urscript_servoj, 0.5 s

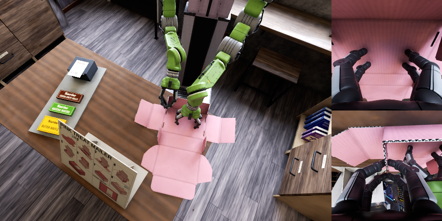R joints -18 -39 51 95 7 -77 -49, 512 -116 87, 71 -1 -71, 1 100 0, 0, tips 18 -6 146, 18 7 146, -18 6 146, -18 -5 146. L joints -23 3 56 37 32 -108 -33, 552 9 20, 13 -1 -99, 1 100 -1, 83, tips 18 48 146, 18 -52 146, -18 -48 147, -18 48 147. Torso joints 690. Base. Camera 944 -49 880, -45 -7 -89, -22 98 3
servoj([-0.3162, -0.6720, 0.8912, 1.6554, 0.1232, -1.3361, -0.8558]) # right
rq_move(255) # right
set_thumb([0.018, -0.006, 0.146]) # right
set_index([0.018, 0.007, 0.146]) # right
set_middle([-0.018, 0.006, 0.146]) # right
set_ring([-0.018, -0.005, 0.146]) # right
servoj([-0.4001, 0.0445, 0.9805, 0.6512, 0.5594, -1.8810, -0.5791]) # left
rq_move(86) # left
set_thumb([0.018, 0.048, 0.146]) # left
set_index([0.018, -0.052, 0.146]) # left
set_middle([-0.018, -0.048, 0.147]) # left
set_ring([-0.018, 0.048, 0.147]) # left
set_torso([0.690])
set_base([0.000, 0.000, 0.0000])

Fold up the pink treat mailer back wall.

servoj([-0.2954, -0.6019, 0.8627, 1.5801, 0.1170, -1.2872, -0.8839]) # right
set_thumb([0.018, 0.007, 0.139]) # right
set_index([0.018, -0.012, 0.136]) # right
set_middle([-0.018, -0.011, 0.136]) # right
set_ring([-0.018, 0.014, 0.136]) # right
servoj([-0.4041, 0.0409, 0.9599, 0.6525, 0.5388, -1.8564, -0.5888]) # left
rq_move(117) # left
set_thumb([0.018, 0.047, 0.147]) # left
set_index([0.018, -0.046, 0.147]) # left
set_torso([0.689])
set_base([0.000, 0.000, -0.0001])
